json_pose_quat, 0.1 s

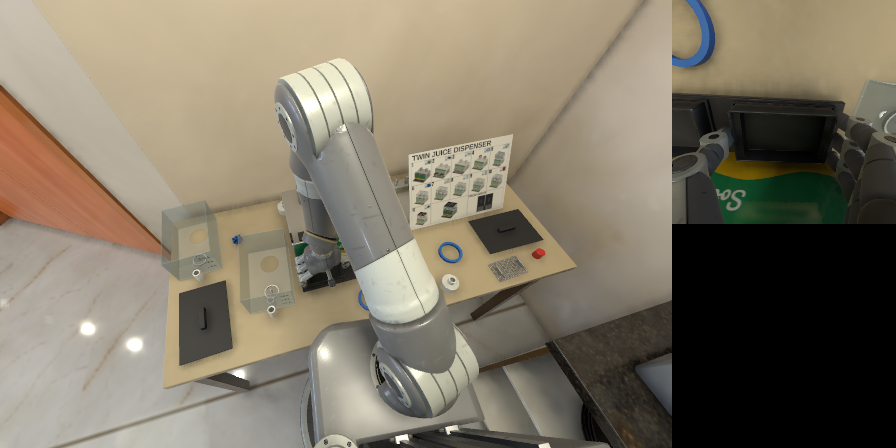R 421 131 52, 11 2 -99, -12 99 0, 125, tips 0 -77 176, 30 71 178, 0 71 178, -30 71 178. Base. Camera 11 146 920, 56 -8 -82, -15 -99 0
{"arm": {"position": [0.421, 0.131, 0.052], "rotation": [0.056, -0.062, 0.997, 0.004], "gripper": 0.125, "thumb": [0.000, -0.077, 0.176], "index": [0.030, 0.071, 0.178], "middle": [0.000, 0.071, 0.178], "ring": [-0.030, 0.071, 0.178]}, "base": [0.000, 0.000, 0.000]}

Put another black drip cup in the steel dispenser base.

{"arm": {"rotation": [0.056, -0.062, 0.996, 0.003], "gripper": 0.127, "thumb": [0.000, -0.079, 0.176], "index": [0.030, 0.073, 0.178], "middle": [0.000, 0.073, 0.178], "ring": [-0.030, 0.073, 0.178]}}
